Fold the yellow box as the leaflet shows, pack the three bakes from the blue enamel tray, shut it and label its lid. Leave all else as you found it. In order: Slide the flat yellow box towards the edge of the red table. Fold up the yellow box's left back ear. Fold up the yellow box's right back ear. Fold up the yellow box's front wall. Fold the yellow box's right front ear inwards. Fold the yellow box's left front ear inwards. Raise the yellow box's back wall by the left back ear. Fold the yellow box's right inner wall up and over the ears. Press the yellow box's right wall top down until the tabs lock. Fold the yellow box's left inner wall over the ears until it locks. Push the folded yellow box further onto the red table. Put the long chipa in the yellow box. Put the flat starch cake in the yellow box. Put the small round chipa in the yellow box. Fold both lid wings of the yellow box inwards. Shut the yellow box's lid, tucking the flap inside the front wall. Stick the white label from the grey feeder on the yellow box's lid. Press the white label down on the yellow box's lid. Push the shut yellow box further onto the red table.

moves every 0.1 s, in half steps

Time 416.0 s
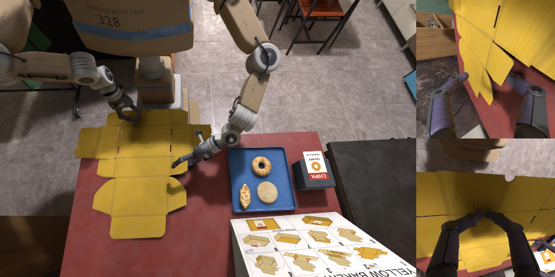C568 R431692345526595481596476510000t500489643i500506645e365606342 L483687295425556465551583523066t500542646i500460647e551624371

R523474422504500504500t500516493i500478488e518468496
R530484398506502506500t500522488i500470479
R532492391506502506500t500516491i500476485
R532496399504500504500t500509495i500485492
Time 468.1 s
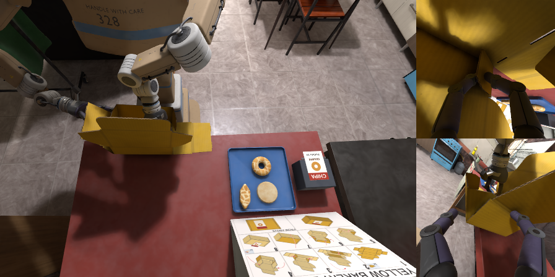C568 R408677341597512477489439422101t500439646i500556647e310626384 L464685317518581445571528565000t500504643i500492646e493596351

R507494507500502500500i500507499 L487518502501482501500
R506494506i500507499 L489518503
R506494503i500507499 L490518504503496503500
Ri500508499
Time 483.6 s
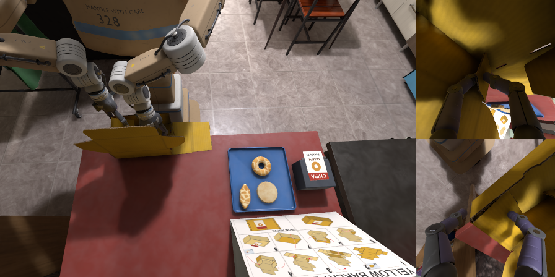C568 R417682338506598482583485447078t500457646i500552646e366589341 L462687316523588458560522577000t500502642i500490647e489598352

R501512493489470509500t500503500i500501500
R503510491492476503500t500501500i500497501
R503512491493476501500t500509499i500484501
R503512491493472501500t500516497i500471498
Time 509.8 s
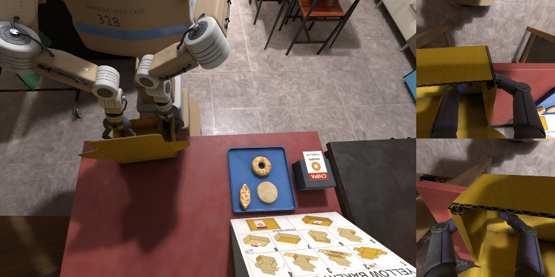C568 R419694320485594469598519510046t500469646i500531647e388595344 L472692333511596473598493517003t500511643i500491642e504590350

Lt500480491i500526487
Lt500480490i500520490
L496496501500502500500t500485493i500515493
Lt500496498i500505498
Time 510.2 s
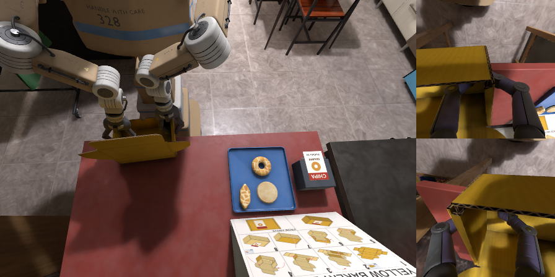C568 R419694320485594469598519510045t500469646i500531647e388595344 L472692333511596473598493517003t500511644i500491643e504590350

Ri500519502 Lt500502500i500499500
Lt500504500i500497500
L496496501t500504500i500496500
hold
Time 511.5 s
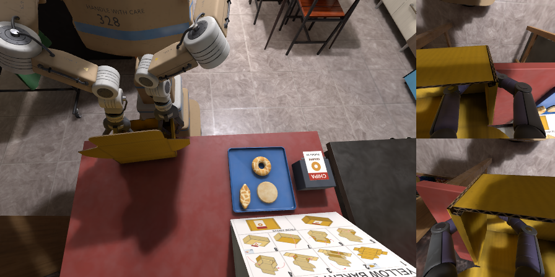C568 R419694320485594469598519510045t500469646i500531646e388595344 L471692333511596473598493516014t500516646i500486646e504590350

Li500505500
Lt500501500i500505500
Lt500501499i500505500
Ri500518502 Li500505500
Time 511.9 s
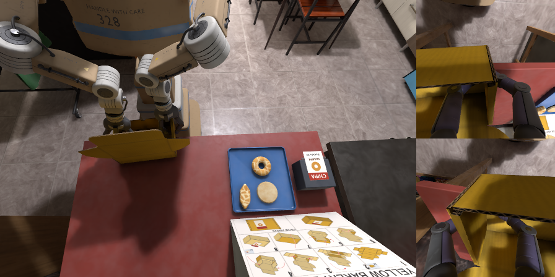C568 R419694320485594469598519510045t500469646i500531647e388595344 L471692333511596473598493516009t500516646i500490647e504590350

Lt500493498i500507497
Lt500483493i500520489
Lt500475488i500531480
Lt500475487i500533478
Lt500475487i500533478
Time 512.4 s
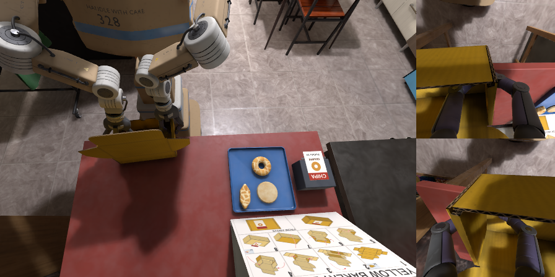C568 R419694320485594469598519510045t500469646i500531646e388595344 L472692333511596473598493516003t500513645i500493646e504590350

hold
hold
R504504496501496501500t500502500i500507502
R508498489500494500500t500506499i500494500
R511492483499494499500t500513497i500482496
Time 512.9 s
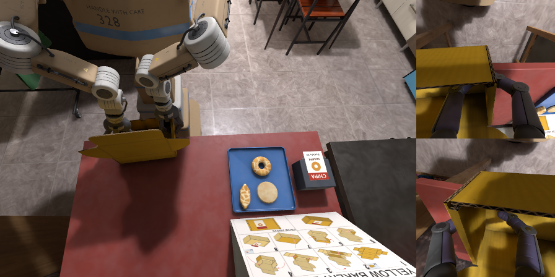C568 R420694319486594470598518512044t500470646i500531647e388595344 L472692333511596473598493516003t500512645i500493646e504590350

R510486484499496499500t500516495i500475492
R507484490500496497500t500519493i500471488
R507488496t500512496i500488495
R504492501501498496500t500498502i500514506
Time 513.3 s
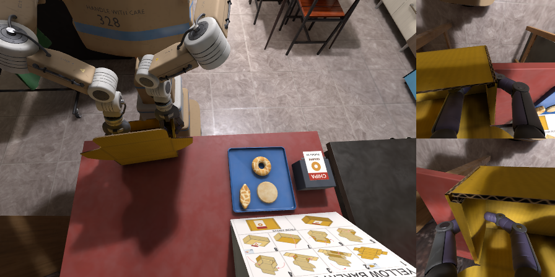C568 R421692315488594469597517515006t500481644i500504638e387594344 L472692333511596473598493516003t500513646i500494646e504590350

R501494504500498494500i500512508
R497496506500500494500t500503500i500502504
R496498504501500496500t500512496i500486496
R496496504501500496500t500519492i500475488
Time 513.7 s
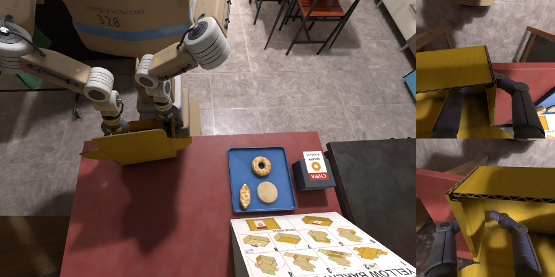C568 R421691316491595469598514515018t500478646i500513645e384593343 L471692333511596473598493516003t500513646i500493646e504590350

R496496504500500494500t500518492i500479488
R497496506500500494500t500518492i500483490
R497496506501500496500t500519491i500481489
R496496504501500496500t500522490i500478487
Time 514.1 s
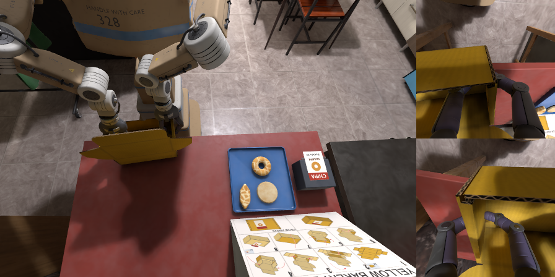C568 R420691316495595470598511516003t500483644i500503641e381593342 L472692333511596473598493516003t500513646i500493646e504590350

R496496504501500496500
R493496504500500494500
R494496503500500494500i500476486 L500498503
R497498503i500476485
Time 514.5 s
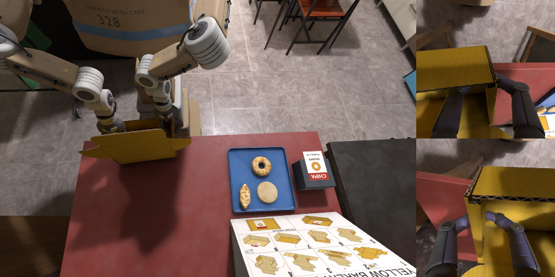C568 R419691316498596470599507516003t500485644i500504642e377593342 L471692333511596473598494516003t500513646i500493646e504590350

R497498503
hold
hold
hold
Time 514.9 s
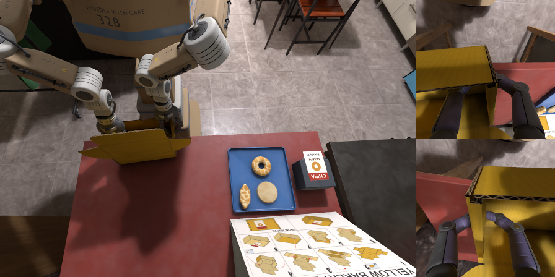C568 R419691317498596471599506516003t500485644i500504642e377593342 L471692333511596473598494516003t500512646i500493646e504590350

R497492489 L498492487
R496488473500502500500 L497488469500502500500
R494490458500506500500 L497490449500504500500
R491494446500508500500e507498501 L495494434500506500500e494500500
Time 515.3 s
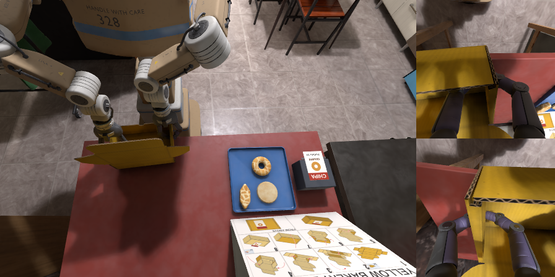C568 R418690310497596471599507513003t500485644i500504642e377592342 L471690325510596473599493514003t500512646i500493646e504589350

R491496441500508500500 L495498428500508500500e490498501
R490496439499508499500 L494496427499508501500e492510500
R490496442499506499500 L495496425497508500500e491526497
R491496446497506500500t500520491i500475484 L495496431497508500500
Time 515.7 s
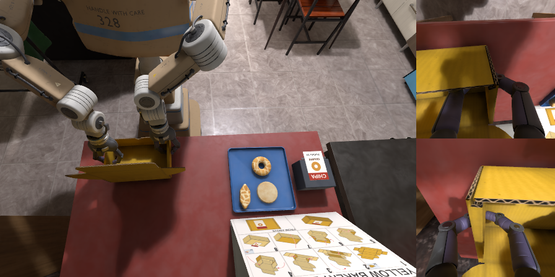C568 R416690296496596471599506508003t500485644i500504642e379593342 L469690308508596472599494509003t500512646i500493646e502591350

R494502458499506501500 L497502446
R496506473 L498506465500504500500e484532502
R497502486499502499500 L497502483
L500500497
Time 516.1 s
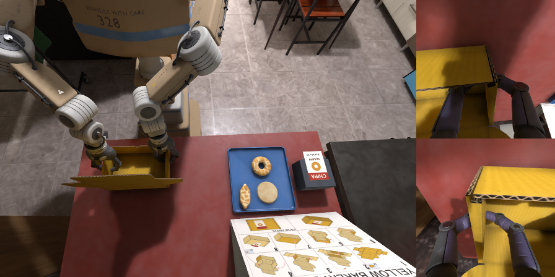C568 R415691291495596472600506505003t500485644i500504642e383596343 L469692301508596473600494506003t500512646i500493646e499596350

L500498503497500500500
hold
hold
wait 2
L501496504
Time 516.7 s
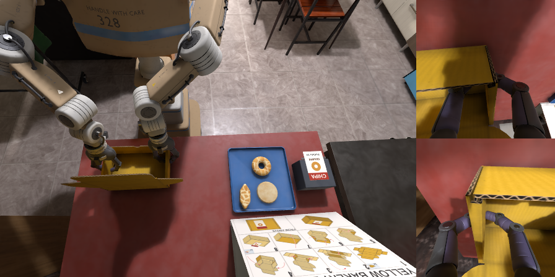C568 R415691290496596471600506505003t500485644i500504642e383596343 L469692301508596472600494506003t500513646i500493646e500596350

R500496506 L503496503
hold
R499496504
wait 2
L501498504t500487494i500518491
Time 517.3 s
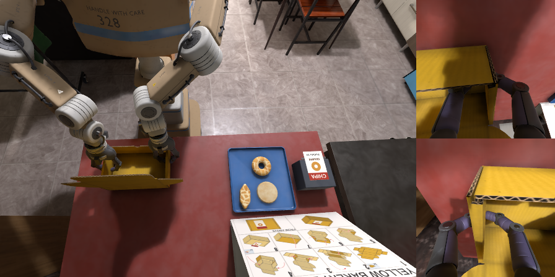C568 R415691291496596471600506505003t500485644i500504642e383596343 L469692301508596472600494506003t500512646i500493646e500596350

Lt500501500i500501500
Rt500518492i500477486 Lt500502500i500498500
Rt500516493i500479488
Rt500509497i500489495 Lt500501500
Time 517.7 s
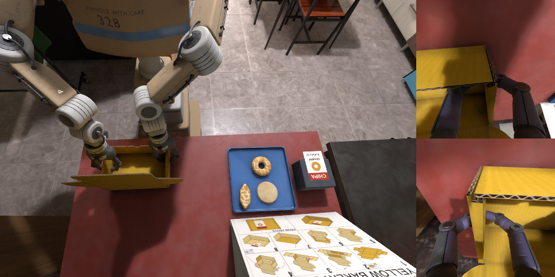C568 R415691291496596471600506505003t500485644i500505642e383596343 L469692301508596472600494506008t500515646i500490646e500596350

Rt500501500i500499500 Lt500502500i500498500
hold
Lt500499500
Rt500502499 Li500500499
Li500500499
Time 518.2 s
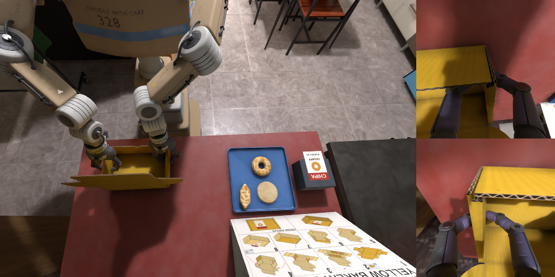C568 R415691291496596471600506505006t500483645i500506643e383596343 L469692301508596472600494506011t500516646i500488646e500596350

Rt500499499i500500499 Lt500503500i500495500
Li500494500
Rt500500499 Li500495501
hold
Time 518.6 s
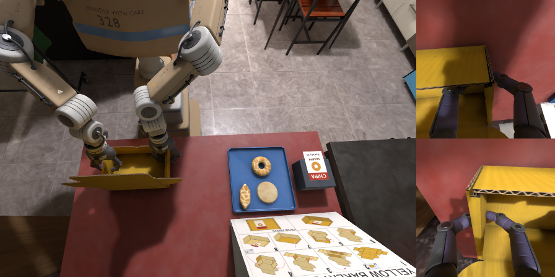C568 R415691291496596471600506505008t500482645i500507643e383596343 L469692301508596472600494506018t500518646i500483646e500596350

R500482506t500500499i500500499 L500480506t500501500i500498500
R499454510 L501454510i500499500
R499434513i500501499 L502432513t500502500i500498500
R499428516 L500428514
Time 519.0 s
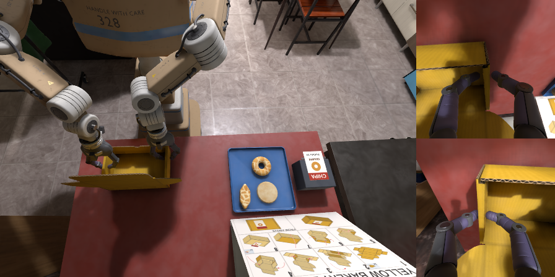C568 R415682292496596471600506505009t500482644i500507642e380591342 L469682303507595471600494506021t500519646i500482646e502590350

R499428516t500499500i500501500 L499428516
R499428513t500499501i500501501 L500428514i500499500
R500442531t500500501i500506502e489456506 L503440534501500501500
R500462565503500497500t500500501i500509503 L508458572503500506500
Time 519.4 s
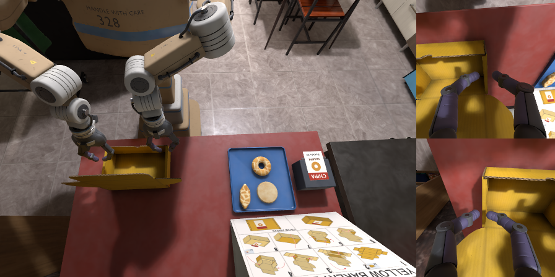C568 R415670296496596471600506505012t500481644i500509643e376581343 L469670306507596471600494506023t500520646i500481647e506581351

R501478591504500496500t500500501i500509503 L509472602504500507500e552472507
R502484598504500496500t500499501i500507503 L509478607504500507500e543466511
R502486592504500496500t500499501 L509484588504500507500e527464513
R501490582504500496500 L505492547
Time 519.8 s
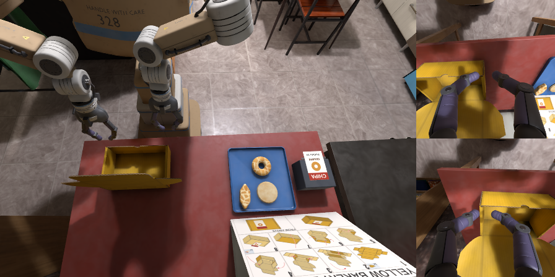C568 R415666316500596472600502506022t500480646i500518646e369576344 L471665327501596473600500505023t500520646i500480647e516573353

R500492562504500496500i500502500 L500498514
R500494545i500501500
R499494527
R500496514
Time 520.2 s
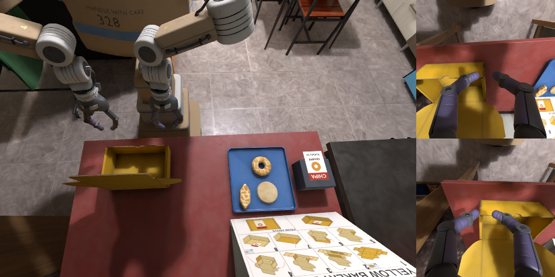C568 R415665324501596474600500506023t500480646i500519646e367575344 L471665327501596474600500506023t500520646i500480647e516573353

hold
hold
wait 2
R500496503 L500496503
R503486503e494510494 L500486503e507516493
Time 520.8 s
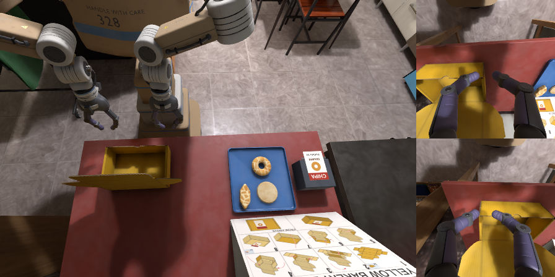C568 R415665324501597474600500506023t500480646i500519646e367575344 L471665327501597474600500506023t500520646i500480647e516573353

R501470501e490516490 L500470503e514522489
R499456501e487510490 L500456503e513516490
R499452504e491498494 L500452503e507506493
R500454503e497482497 L500454503e504492496
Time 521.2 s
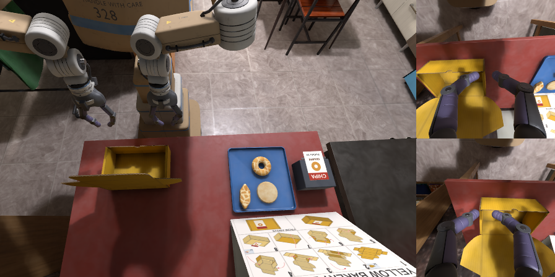C568 R415657324502597474600500506023t500480646i500519646e365576342 L471657327501597474600500506023t500520646i500480647e519575351

R500464503e501474499 L500464503e500480497
R500482503
L500494503
hold
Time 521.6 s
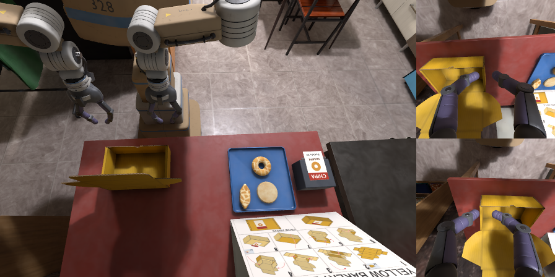C568 R416653324501597474600500506023t500480646i500519646e365572342 L471653327501597474600500506023t500520646i500480647e519572351

hold
hold
hold
B505502492
B513506477
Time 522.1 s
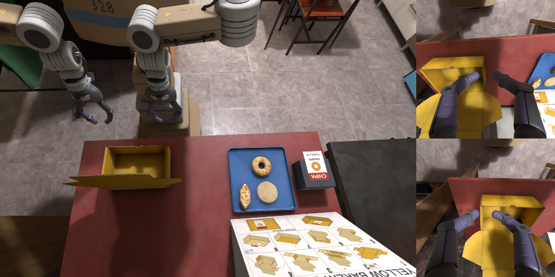C568 R415653324501597474600500505023t500480646i500519646e365572342 L470653327501596474600500505023t500520646i500480647e519572350

B522511462
B529514449
B533516442
B534516441
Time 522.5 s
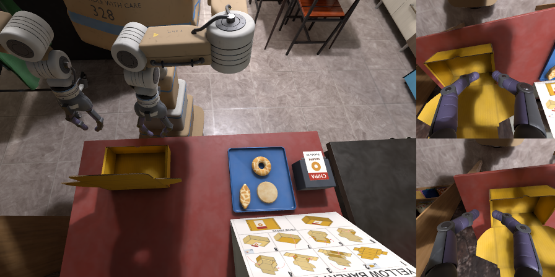C568 R407653317497597474600500491023t500480646i500519646e360572342 L463653311497597474600500491023t500520646i500480647e514572328

B530514448
B525512458
B515507474
hold
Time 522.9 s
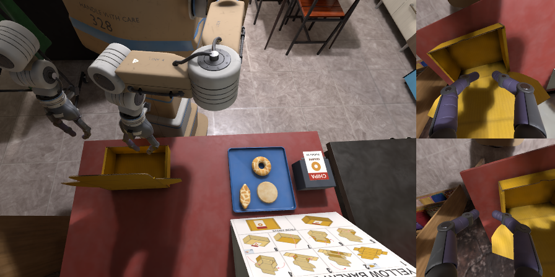C568 R400653311494597475598500479023t500480646i500519646e356572342 L454653299494597475598500479023t500520646i500480647e507572310

hold
hold
hold
hold
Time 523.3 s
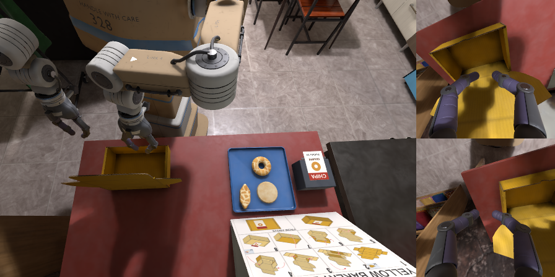C568 R400653312494597475598500479023t500480646i500519646e356572342 L454653300494596474598500479023t500520646i500480647e506572309

R500498500 L513500498t500501500i500499500e516494498
L527502498500500503500t500503500i500497500e528486500
L544504498501498504500e547476501
L558508495501498504500t500505500i500495500e558472504
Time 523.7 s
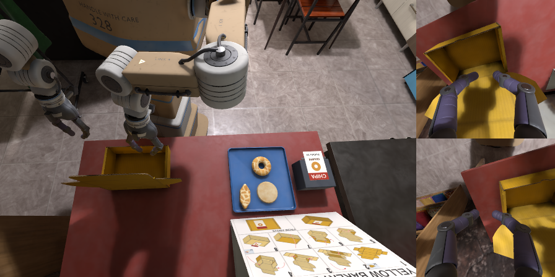C568 R399653311494597475598500479023t500480646i500519646e356572342 L459654299493596475598502479027t500522646i500478647e512569309

L572512492503498506500e571472508
L583514492503496506500t500506500i500494500e589490509
L588516494504496507500t500504500e599508513
L589518495504496507500t500505500i500494500e605522519
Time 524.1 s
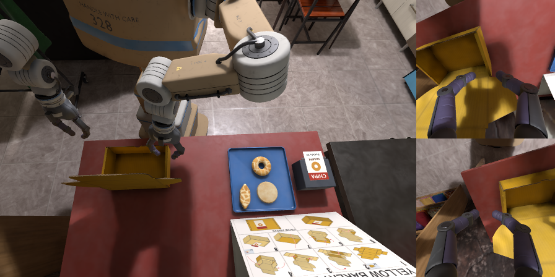C568 R400653311494597475598500479023t500480646i500519646e356572342 L475657297489597476598506482039t500528646i500473647e530566312

L590516496503496506500t500504500
L589516498504496504500t500505500i500494500
L589516501504496504500t500504500
L585516505504496504500t500505500i500494500
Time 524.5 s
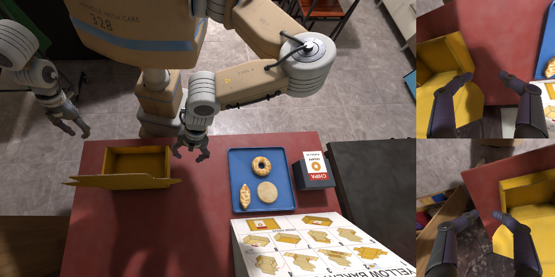C568 R400653311494597475598500479023t500480646i500519646e356572342 L494661296486597479598511485050t500533646i500467647e552572319

L588516511503496503500t500504500
L586514512501494501500t500506500i500495500
L585508516503494500500i500496500
L585506519503494497500t500505500i500495500
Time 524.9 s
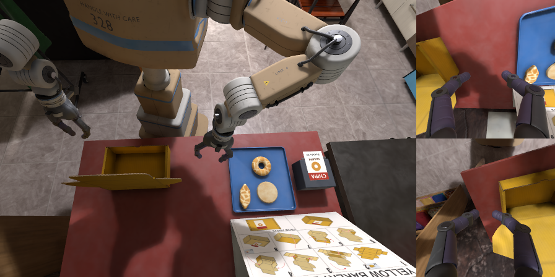C568 R400653311494597475598500479023t500480646i500519646e356572342 L513665298485597480598513489061t500539646i500462647e569577332

L585502522t500504500i500495500
L585500525501496496500t500505500i500494500
L585496528501496493500t500504500i500495500
L585492528500494492500t500505500i500495500
